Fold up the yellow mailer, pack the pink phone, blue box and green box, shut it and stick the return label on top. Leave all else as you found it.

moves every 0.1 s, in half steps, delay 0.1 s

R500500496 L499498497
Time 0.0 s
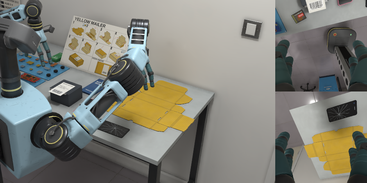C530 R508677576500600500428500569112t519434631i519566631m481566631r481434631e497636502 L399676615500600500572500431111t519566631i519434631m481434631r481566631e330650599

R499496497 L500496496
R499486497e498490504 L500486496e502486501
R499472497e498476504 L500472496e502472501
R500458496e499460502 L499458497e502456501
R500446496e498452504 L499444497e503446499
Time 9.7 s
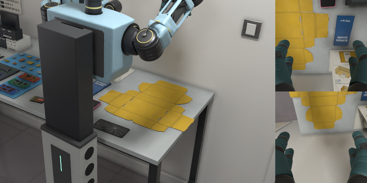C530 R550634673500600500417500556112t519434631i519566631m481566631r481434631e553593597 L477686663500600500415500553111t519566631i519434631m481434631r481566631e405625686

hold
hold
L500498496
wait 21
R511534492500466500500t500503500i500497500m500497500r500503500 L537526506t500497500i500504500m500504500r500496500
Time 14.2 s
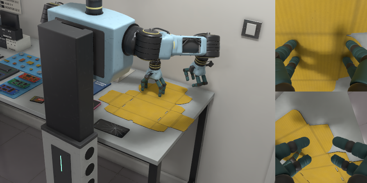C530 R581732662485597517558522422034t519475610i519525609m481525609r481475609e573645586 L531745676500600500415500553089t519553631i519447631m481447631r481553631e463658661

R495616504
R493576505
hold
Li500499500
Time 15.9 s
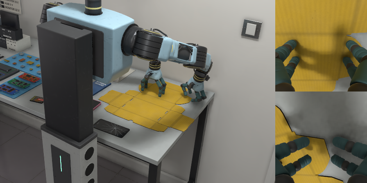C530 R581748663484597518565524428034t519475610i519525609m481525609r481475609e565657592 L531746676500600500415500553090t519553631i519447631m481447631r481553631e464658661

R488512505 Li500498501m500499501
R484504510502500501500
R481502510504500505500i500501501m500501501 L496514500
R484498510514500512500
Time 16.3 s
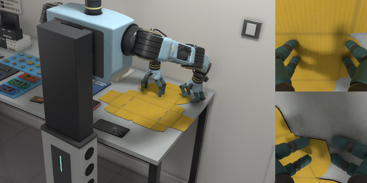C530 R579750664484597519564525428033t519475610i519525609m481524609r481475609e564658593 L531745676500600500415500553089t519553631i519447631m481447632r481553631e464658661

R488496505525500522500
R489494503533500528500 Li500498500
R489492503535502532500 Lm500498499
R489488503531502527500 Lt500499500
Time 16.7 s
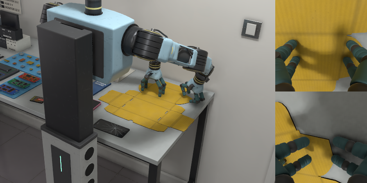C530 R579748664473591531561541432034t519475610i519526610m481526610r481475609e567660587 L531745676501600500415501553089t519554631i519448632m481448632r481554631e463658661

R488486505523502521500 Li500497499m500497499
R487484507 Lt500498501r500498501
R485484508 Li500496499m500499500
R484482510m500497497 Lt500497501m500501500r500497501
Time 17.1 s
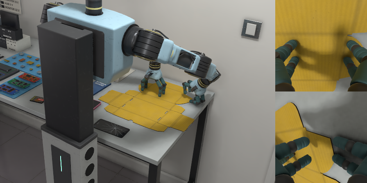C530 R578746664464584541556555438035t519475610i519526610m481528612r481475609e568661583 L532746676500600500415500553090t519554631i519448631m481446631r481554631e464658661

R482480509 Li500495500
R480476512500502500500m500496496
R475474514498500499500m500495496 Lr500496501
R468472517495496497500m500495496 Lt500496500i500494500
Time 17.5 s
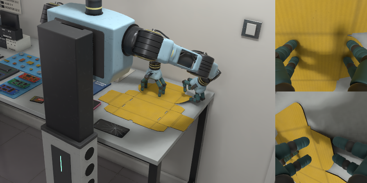C530 R578742665464584541556555438035t519475610i519526610m481527611r481475609e571659581 L531746677500600500415500553089t519554631i519448631m481446631r481555631e464658661

R460474520492488494500
R453476525490480493500m500498498 Lr500496501
R451480524491470491500m500499500 Lt499497501i500494500r500496501
R446488526493466492500m500501501
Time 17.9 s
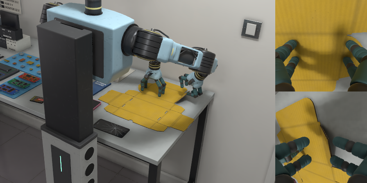C530 R572737668464587534563550441035t519475610i519526610m481522606r481475609e570655585 L531745677500600500415500553088t519552631i519447631m481446631r481553631e464658661

R444494525494464495500m500502503
R449502525497472496500
R458506519498482499500m500503504
R494502499m500503504 Lt499499500
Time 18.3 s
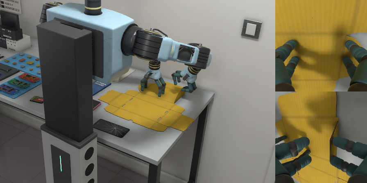C530 R564736671462589525575546452035t519475610i519526610m481523607r481475609e566655591 L531745677500600500415500553088t519552631i519447631m481447631r481553631e464658661

R531500476 Lr500497500
R557510460m500502502 Li500495499
R563526458 Lt500500501
R543538470
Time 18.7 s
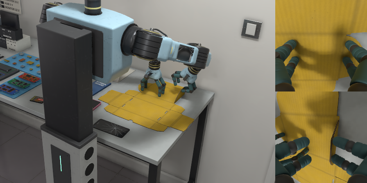C530 R568737668461589524576546453035t519475610i519526610m481526611r481475609e567656589 L531745677500600500415500553088t518552631i519447631m481447631r481553631e464658661

R518542487m500499499
R501530498 Lt500499500
hold
Li500499500r500499501
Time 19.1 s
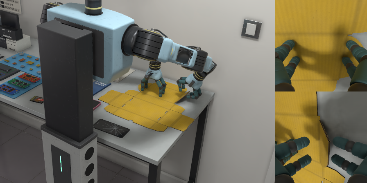C530 R572743665461589524576546454035t519475610i519526610m481526610r481475609e564659591 L531746677500600501415499553094t518554631i519443631m481448631r481552631e464658660

Li500501500m500499501
hold
R499502502 Li500502500
Li500502500r500500501
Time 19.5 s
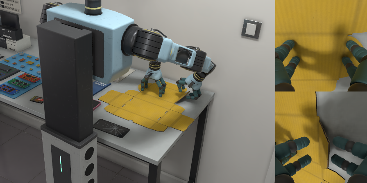C530 R572743665461589524576546453035t519475610i519526610m481525610r481475609e564659591 L531746677500600501415500553093t518554631i519444631m481448631r481552631e464658661

Li500503500
Lm500498500r500501500
R497502501t500504499i500496499m500496499r500505499 L490502485
R494504499r500505499 L478478457i500502501
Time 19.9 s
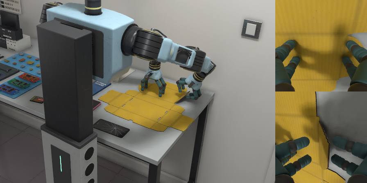C530 R572744665461589524576546453035t519475610i519526610m481525610r481475609e564659591 L531745677500600501415500553091t518554631i519446631m481448631r481552631e463658661

R490506497t500505499m500496499r500505499 L461466419i500502501m500497501
R487506495t500505500i500495500m500495500r500505500 L447466386m500499500e451470558
R484504492t500505500i500495500m500495500r500505500 L436480372t500501500i500501500m500501500
R486504493t500505500i500495500m500495500 L436494367i500499500e466512518
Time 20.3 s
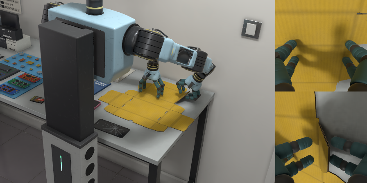C530 R571745666461589524576546453024t519481609i519521609m481520609r481481609e565660590 L526741664501600502415500553088t518552631i519448631m481445631r481553631e456654671

R488506493t500505500i500495500m500495500r500505500 L441500372i500499500e444590486
Rt500505500i500495500m500495500r500505500 L443500371e422650446
Rt500505500i500495500m500495500 L440500369e414674410
Rt500505500i500495500m500495500r500505500 L435500369e423656385
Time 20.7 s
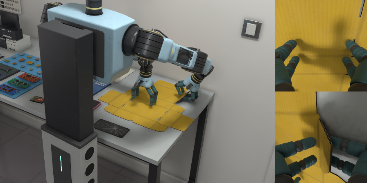C530 R570746665461589524576546453012t519487609i519515609m481515609r481486609e565660589 L517741642500600500416500554090t518553631i519447631m481447631r481553631e445672665

Rt500505500i500495500m500495500r500504500 L434500368e434626377
Rt500505500i500495500m500495500r500504500 L442500379e447592386
Rt500505500i500495500m500495500r500504500 L452502398e460564404
Rt500501500i500495500m500500499r500504501 L469512434e475536435
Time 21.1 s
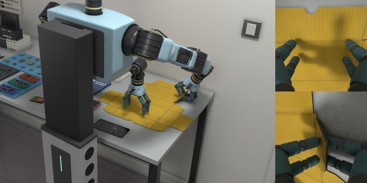C530 R569746665461589524576546453001t519492609i519510609m481510610r481491609e565660589 L507741621500600500415500553090t518553631i519447631m481447631r481553631e435690647

Rt500499500i500500499r500504501 L484524467
Rt500503497i500495496m500494496r500503497 L494528490
Rt500510492i500487488m500485488r500511489 L496526498
Rt500514487i500480480m500479480r500517481 L497522501
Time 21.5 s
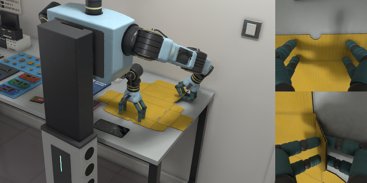C530 R569746665461589524576546453000t519493609i519509609m481509609r481494609e564660590 L504745615500600501415499553090t518553631i519447631m481447631r481553631e433692642

Rt500514487i500480479m500479479r500518481 L496518498
Rt500514488i500481480m500480481 L496518500
Ri500481482m500481482
L497518501t501500500
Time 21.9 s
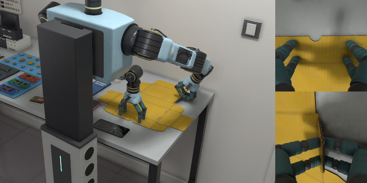C530 R569746665461589524576546454000t519494607i519506608m481507608r481494607e564660590 L504746614500600500415500553090t518553631i519447631m481447631r481553631e433692642

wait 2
R499484497505500496500
R498464495510500494500e547468457 Lt501499500
R496438491515502492500 L496518500
R492420485516502495500
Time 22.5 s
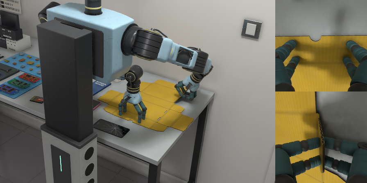C530 R569743665463589527577545455000t519494607i519507608m481507608r481494607e570656584 L505746614500600500415500553090t519554631i519447631m481447631r481553631e433692642

R487404477512500499500
R484394471508500502500
R475386462504500505500
R469382452504500505500
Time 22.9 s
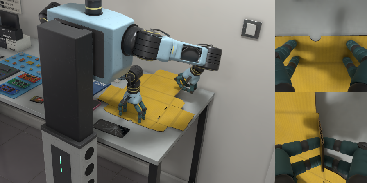C530 R567728662466588534578547459000t519494607i519506608m481507609r481495608e579646572 L504746614500600500415500553090t519554631i519447631m481447631r481553631e433693642

R463384442506500505500 Lm500499500
R457390435506498505500t500513489i500482482m500480479 Lt500498501
R454400428510498503500
R450410427513498500500
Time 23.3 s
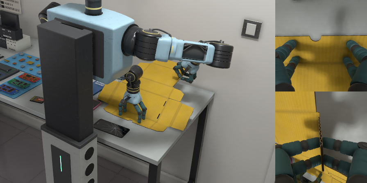C530 R562709653465585538578549461000t519494607i519506607m481508609r481495608e583638556 L504746614500600501416500554090t519554631i519447631m481447631r481553631e433693642

R451424429518500496500
R458442442516500495500
R489488490508500497500i500482483r500517479 Lr500500501
R523538542495500502500e504508552
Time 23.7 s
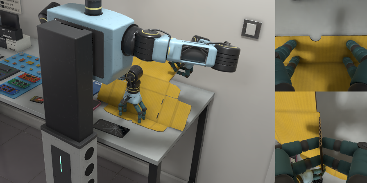C530 R555697641468582548580550467000t519494607i519506607m481508609r481495608e583634542 L504746614500600500416500554090t519554631i519447631m481447631r481553631e433693642

R549588582484500505500e504526613 L496510503t500498501
R557620598477502509500e494542641 L496498503
R552640590473502508500 L496470503
R544646575473502508500 L502442505i500501500r500501500
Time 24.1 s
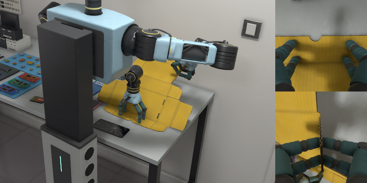C530 R563711654465584541578550463000t519494607i519506607m481507609r481495608e583641562 L504745615500600501415499553090t519552632i519446631m481446631r481553632e433692642

R532638555475502505500 L520440526i500502501m500502501
R522628541480502503500 L540462553t500497500i500508501m500509501r500493501
R513610527484502501500 L556498570506498497500t500492500i500515501m500516501r500485501
R507592517 L557522568513498493500t500500499i500502500m500503500r500498500
